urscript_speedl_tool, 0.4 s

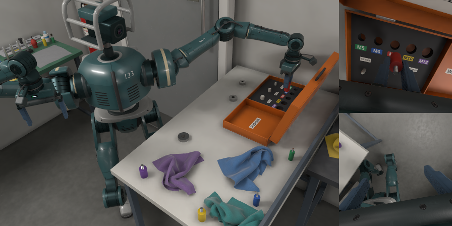R -470 587 760, 1 100 0, -98 0 -22, 110. L 479 776 1135, -1 100 0, -64 0 -77, 23. Base. Camera 879, -6 62 78, 100 9 0

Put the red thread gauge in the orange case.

speedl(in_tool([0.000, 0.000, 0.000, 0.00, 0.00, 0.00]), a=5) # right
rq_move(0) # right
speedl(in_tool([0.032, -0.013, 0.035, 0.01, -0.01, 0.02]), a=5) # left
rq_move(227) # left
set_base([0.000, 0.000, 0.000])
